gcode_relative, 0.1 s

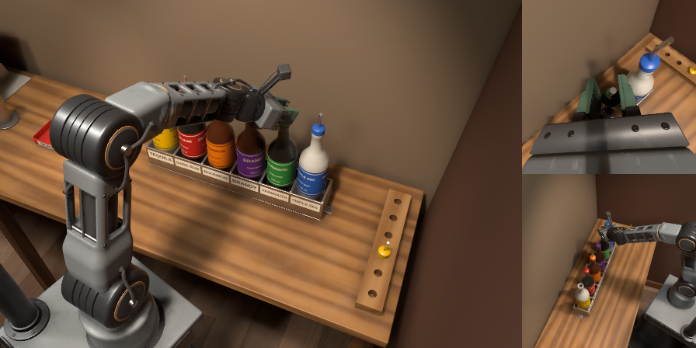R 595 -2 1121, 79 -28 -55, -34 -94 0, 28. Camera -84 -461 1844, 52 40 -76, 62 -78 1

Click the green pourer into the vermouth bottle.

G91 G1 X0.0 Y0.0 Z0.0 A0.0 B0.0 C0.0 S44.6
